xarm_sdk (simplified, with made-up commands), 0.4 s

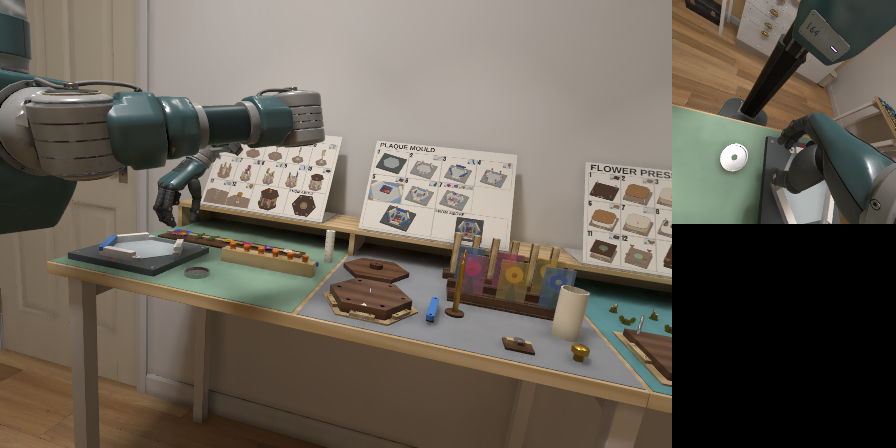R 393 7 123, 6 -1 -100, -98 19 -6, 37, tips 15 21 124, 23 73 125, 7 73 126, -10 41 66, -21 39 60. Base. Camera -257 -688 334, 89 41 -20, 44 -89 10
arm.set_servo_cartesian([392.7, 7.2, 123.1, -176.6, 0.0, -101.1])
arm.set_gripper_position(331)
arm.move_thumb(15.5, 20.9, 124.4)
arm.move_index(23.4, 73.3, 125.3)
arm.move_middle(6.6, 73.3, 125.6)
arm.move_ring(-10.0, 40.7, 66.3)
arm.move_little(-21.4, 39.0, 59.6)
base.move(0.0, 0.0, 0.0)

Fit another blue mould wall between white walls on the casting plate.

arm.set_servo_cartesian([415.6, -111.7, 121.9, -176.1, -0.6, -79.3])
arm.set_gripper_position(333)
arm.move_thumb(15.6, 20.2, 124.3)
arm.move_index(23.2, 74.0, 125.5)
arm.move_middle(6.6, 73.4, 125.7)
arm.move_ring(-10.0, 40.8, 66.0)
arm.move_little(-20.7, 39.1, 59.1)
base.move(0.0, 0.1, 0.0)
